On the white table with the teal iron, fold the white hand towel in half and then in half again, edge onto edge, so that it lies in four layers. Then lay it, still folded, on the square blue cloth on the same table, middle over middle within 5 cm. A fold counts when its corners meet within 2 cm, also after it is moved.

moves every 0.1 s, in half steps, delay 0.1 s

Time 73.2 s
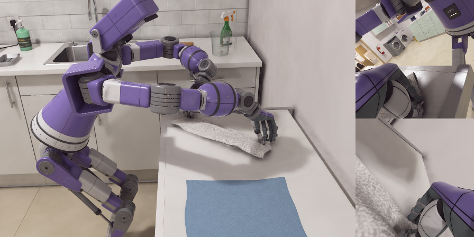C526 R579672548526594477566500576015t515522624i522552626m504553626r487552622e488609508 L506672607489598485558519579010t515467625i521447626m504436625r487444622e486619690

R500504500m500494499r500494500 Lt500494500i500507499m500499501r501507499
Rt500508499i499496499m500498499 Lt500493499r501503499
Rt501515498i499496499m500498499
Rt501520496i499493497m500497498 Lt500492497i499506498m500500501r500503498
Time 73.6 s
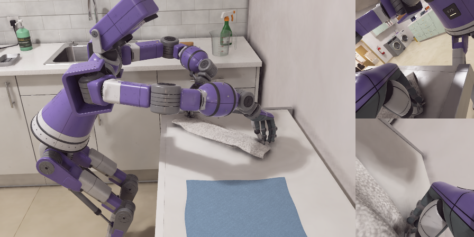C526 R579672548526594477566500575006t515526624i521547624m504548625r487547622e488609508 L507671607490598484558519579007t515465625i521449626m504437624r487446623e486619690

Rt501517496m501496498 Lt501487496i499509497m500501500
Rt501515496m501496499 Lt501482494i499511496m500503500r501504498
R502498499 L501502502
R500490500t501515496 L501494502i498510496m500502500r501503499
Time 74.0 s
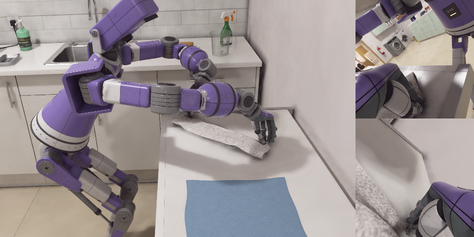C526 R579672547526594477566501575001t516530624i522546624m505545624r487546622e488609508 L507671607489598485558519579004t515463625i522450626m504439624r488447622e486619690

R500480500m500498500 L498482501t502482494i498511496
R499470498500500500500m500497499 L497472499m500501500
R498462496t501515496 L497464497e499474503
R495456493e493474494 L495458493e500478500
